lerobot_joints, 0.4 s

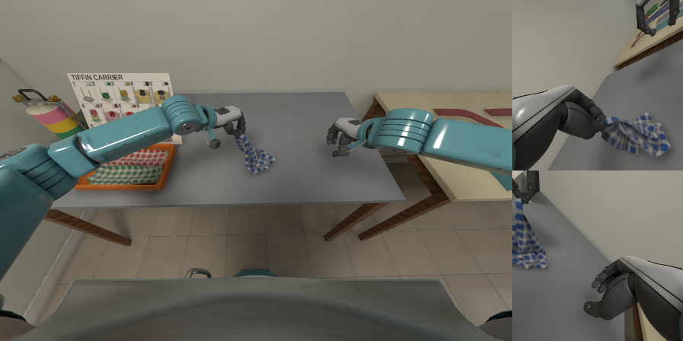R joints 83 63 -89 127 36 -66 72, 487 -238 222, 14 0 -99, 99 6 14, 29, tips 15 25 124, 21 69 125, 4 69 125. L joints 69 37 -74 99 45 -42 30, 568 60 205, 23 -19 -95, -74 61 -30, 0, tips 16 -47 122, 22 -58 126, 5 -50 124. Torso joints 346. Base. Head 0 55. Camera 127 0 611, 57 0 -82, 0 -100 0
{"right_j1.pos": 82.6, "right_j2.pos": 63.3, "right_j3.pos": -89.0, "right_j4.pos": 127.1, "right_j5.pos": 36.5, "right_j6.pos": -66.3, "right_j7.pos": 71.7, "right_grip.pos": 30, "right_thumb_x.pos": 14.8, "right_thumb_y.pos": 25.0, "right_thumb_z.pos": 124.4, "right_index_x.pos": 21.0, "right_index_y.pos": 68.6, "right_index_z.pos": 125.4, "right_middle_x.pos": 4.0, "right_middle_y.pos": 68.6, "right_middle_z.pos": 125.0, "left_j1.pos": 69.3, "left_j2.pos": 36.5, "left_j3.pos": -74.4, "left_j4.pos": 99.0, "left_j5.pos": 45.4, "left_j6.pos": -42.3, "left_j7.pos": 29.9, "left_grip.pos": 0, "left_thumb_x.pos": 16.4, "left_thumb_y.pos": -46.6, "left_thumb_z.pos": 121.9, "left_index_x.pos": 21.9, "left_index_y.pos": -57.7, "left_index_z.pos": 126.5, "left_middle_x.pos": 5.0, "left_middle_y.pos": -50.4, "left_middle_z.pos": 123.6, "t1.pos": 346.3, "forward.pos": 0.0, "left.pos": 0.0, "turn_left.pos": 0.0, "pan.pos": 0.0, "tilt.pos": 55.1}

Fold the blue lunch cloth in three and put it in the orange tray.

{"right_j1.pos": 82.6, "right_j2.pos": 63.3, "right_j3.pos": -89.0, "right_j4.pos": 127.1, "right_j5.pos": 36.5, "right_j6.pos": -66.3, "right_j7.pos": 71.7, "right_grip.pos": 30, "right_thumb_x.pos": 14.8, "right_thumb_y.pos": 25.4, "right_thumb_z.pos": 124.4, "right_index_x.pos": 20.6, "right_index_y.pos": 68.0, "right_index_z.pos": 125.4, "right_middle_x.pos": 4.1, "right_middle_y.pos": 68.7, "right_middle_z.pos": 124.9, "left_j1.pos": 64.0, "left_j2.pos": 41.6, "left_j3.pos": -74.3, "left_j4.pos": 103.2, "left_j5.pos": 41.4, "left_j6.pos": -42.1, "left_j7.pos": 32.7, "left_grip.pos": 0, "left_thumb_x.pos": 19.3, "left_thumb_y.pos": -68.8, "left_thumb_z.pos": 110.1, "left_index_x.pos": 18.9, "left_index_y.pos": -34.0, "left_index_z.pos": 115.2, "left_middle_x.pos": 4.9, "left_middle_y.pos": -44.4, "left_middle_z.pos": 120.5, "t1.pos": 346.3, "forward.pos": 0.0, "left.pos": 0.0, "turn_left.pos": 0.0, "pan.pos": 0.0, "tilt.pos": 55.0}
